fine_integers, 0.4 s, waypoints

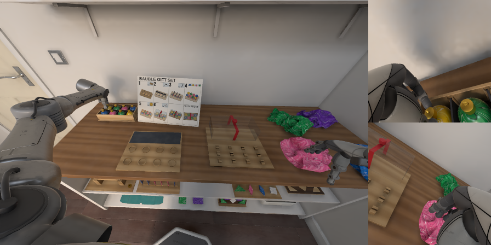R 477 -400 959, 0 0 -100, 100 0 0, 104, tips 9 -10 133, 25 112 135, 6 113 135, -11 113 131. L 725 747 859, 2 1 -100, -82 -57 -2, 9, tips 17 -33 122, 18 -67 124, 7 -49 68, -11 -47 60. Base. Head 14 42. Camera 136 21 1373, 72 18 -67, 24 -97 0
47744,-39978,95885,-22210,-22216,47,10370,876,-1000,13306,2487,11226,13491,650,11269,13534,-1137,11310,13134,72549,74681,85932,-27641,14545,-220,853,1682,-3305,12190,1843,-6702,12365,681,-4853,6755,-1059,-4671,6033,0,0,0,2441,7325

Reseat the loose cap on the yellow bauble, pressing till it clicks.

47758,-39975,95882,-22207,-22214,47,10370,876,-993,13309,2491,11221,13493,655,11266,13535,-1140,11305,13136,72634,74753,86331,-27760,14607,-198,1026,1695,-3187,12189,1843,-6945,12366,681,-4683,7694,-1057,-4395,6829,0,-7,1,2444,7325
